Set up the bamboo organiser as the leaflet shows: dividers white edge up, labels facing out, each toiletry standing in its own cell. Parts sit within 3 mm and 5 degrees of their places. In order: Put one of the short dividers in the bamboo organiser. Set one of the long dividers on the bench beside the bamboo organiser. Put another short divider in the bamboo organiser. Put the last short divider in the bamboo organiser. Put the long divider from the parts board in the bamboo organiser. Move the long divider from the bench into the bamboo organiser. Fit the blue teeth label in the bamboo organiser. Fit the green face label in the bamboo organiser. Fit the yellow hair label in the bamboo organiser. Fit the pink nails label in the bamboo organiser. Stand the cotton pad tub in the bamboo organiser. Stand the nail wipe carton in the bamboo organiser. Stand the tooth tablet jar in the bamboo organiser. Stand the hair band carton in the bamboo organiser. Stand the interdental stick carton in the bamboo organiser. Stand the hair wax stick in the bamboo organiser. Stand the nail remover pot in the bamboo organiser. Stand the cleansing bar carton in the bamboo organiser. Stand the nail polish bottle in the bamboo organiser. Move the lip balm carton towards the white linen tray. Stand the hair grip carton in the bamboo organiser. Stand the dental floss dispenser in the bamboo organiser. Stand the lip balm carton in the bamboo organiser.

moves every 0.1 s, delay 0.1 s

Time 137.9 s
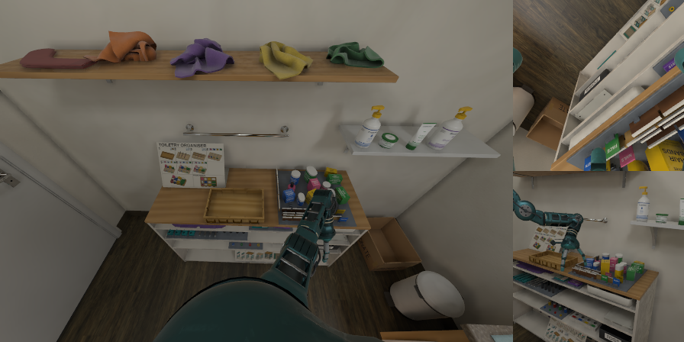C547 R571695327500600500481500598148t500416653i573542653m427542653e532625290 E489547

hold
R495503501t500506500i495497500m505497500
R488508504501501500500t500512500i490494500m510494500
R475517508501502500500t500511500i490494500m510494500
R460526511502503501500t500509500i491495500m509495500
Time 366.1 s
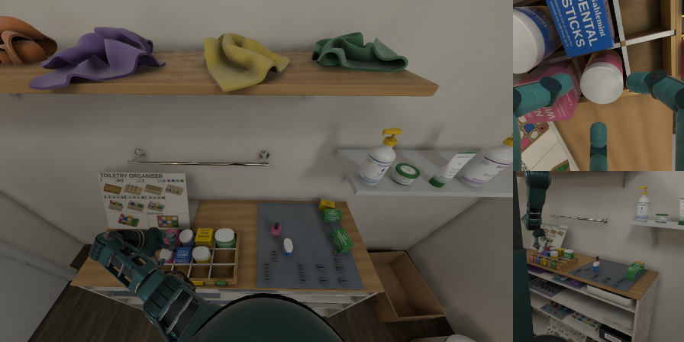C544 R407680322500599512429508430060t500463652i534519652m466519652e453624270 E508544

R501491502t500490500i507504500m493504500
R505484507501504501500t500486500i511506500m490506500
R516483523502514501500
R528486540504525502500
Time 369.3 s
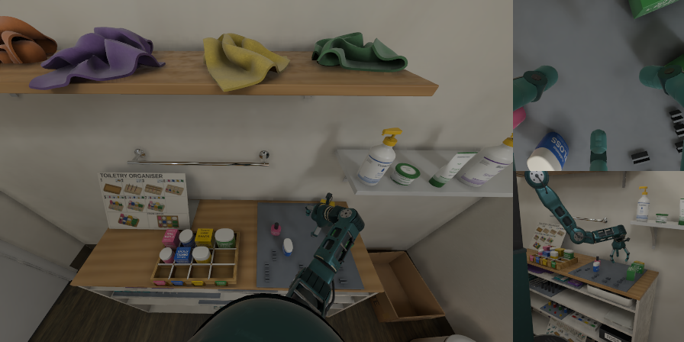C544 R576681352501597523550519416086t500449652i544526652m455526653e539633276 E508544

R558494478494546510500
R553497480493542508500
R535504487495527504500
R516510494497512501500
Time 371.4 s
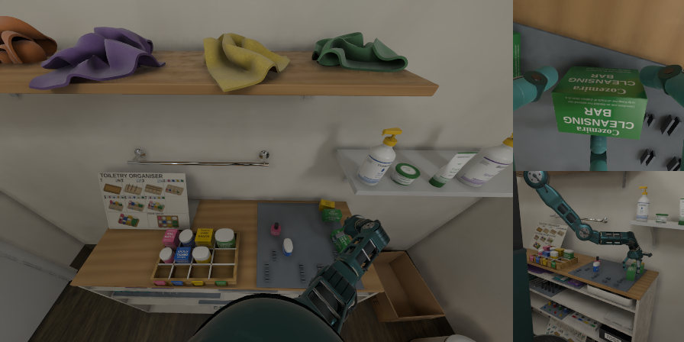C544 R605691340497599512470511405086t500449652i544526652m456526653e550627276 E508544

Rt500511500i490494501m510494500
Rt500504500i495497500m505497499
Rt500506498i491495498m510494497
Rt500511497i486492495m517490495
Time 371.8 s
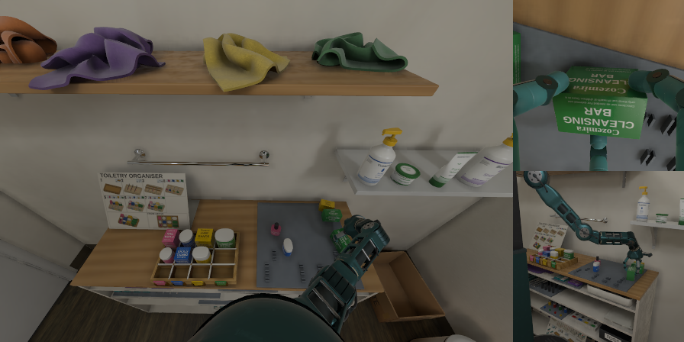C544 R605691340497599512470511405067t500460653i535520653m463522653e550627276 E508544

Rt500511497i485492495
R500499500
R500496500
R499491500
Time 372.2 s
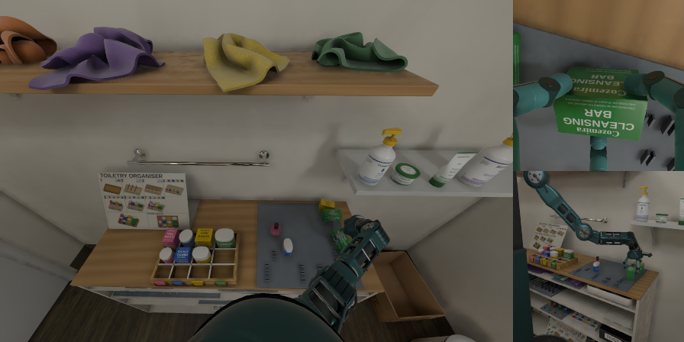C544 R605691340497599512470511405061t500463651i531518651m463521652e550627276 E508544

R495482499500499500500
R489475498500497500500i490494497
R474474496499492500500
R458478494499488500500
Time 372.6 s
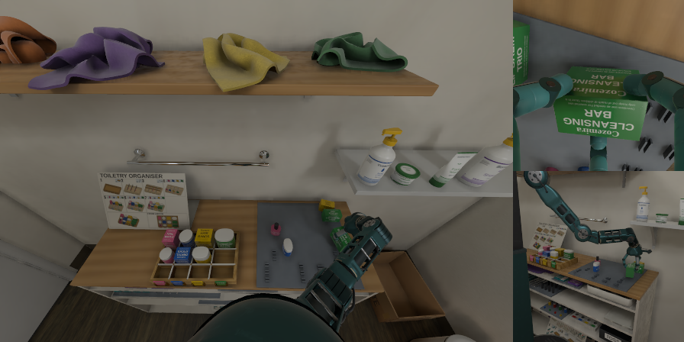C544 R603684340497599512472511405060t500464651i530518651m463522653e547629275 E508544

R447481492499485500500
R441483491499483501500
R438486490499482501500
R438488490499481501500
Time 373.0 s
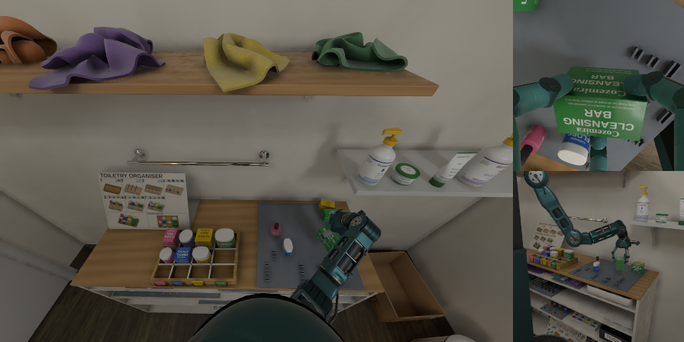C544 R581676336496599510493510401060t500464651i530518651m463522653e536638270 E508544

R437490491499481501500
R437492491499481501500
R437495491499482501500
R436496491499482501500
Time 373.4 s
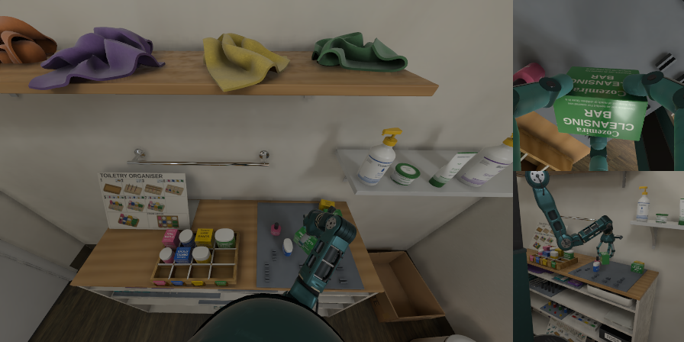C544 R554671332494599508521509403060t500464651i530518651m463522653e524643264 E508544

R436497491499481501500
R436499491499481502500
R436500492500481502500
R436500493500481501500
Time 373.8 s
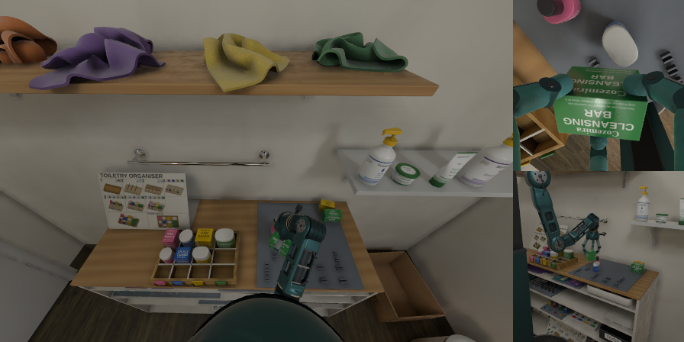C544 R530670329492600505544508410060t500464651i530518651m463522653e514647258 E508544

R436501493500482501500
R436503493500482502500
R436504495500482502500
R437505497500482502500
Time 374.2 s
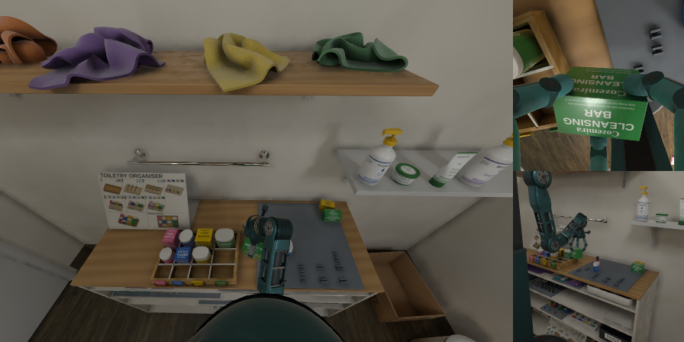C544 R502670325491600503567508426060t500464651i530518651m463522653e507648254 E508544

R439508500501484502500
R445511503501486502500
R464513503500491502500
R484514503
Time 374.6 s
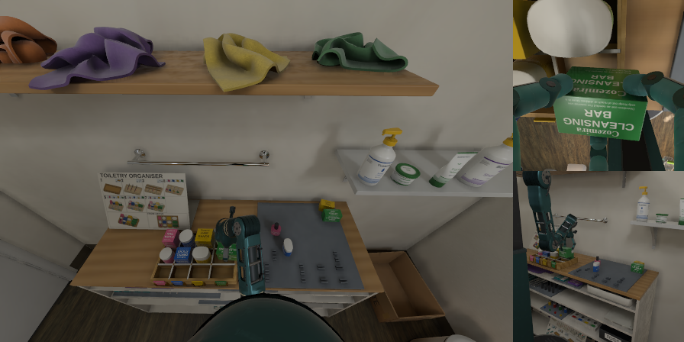C544 R473674324489599500584509447060t500464651i530518651m463522653e503647256 E508544

R495510501501499501500
hold
hold
R500499501
